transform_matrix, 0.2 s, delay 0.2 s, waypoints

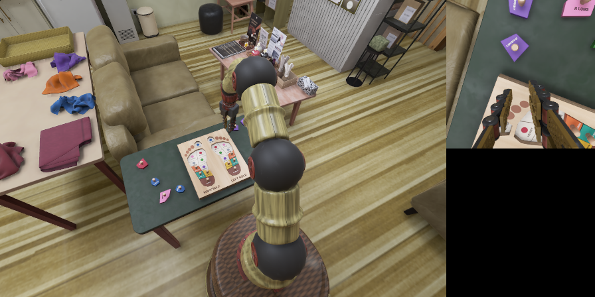R 667 -245 89, -1 1 -100, -94 -33 0, 28. Base. Camera 42 152 967, 48 -28 -83, -50 -87 0
matrix: 0.331 -0.944 -0.007 0.667 -0.944 -0.331 0.008 -0.245 -0.010 0.004 -1.000 0.089; gripper: 0.028
base: 0.000 0.000 0.000

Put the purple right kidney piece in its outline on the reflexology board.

matrix: 0.321 -0.947 -0.002 0.697 -0.947 -0.321 0.001 -0.311 -0.001 0.001 -1.000 0.076
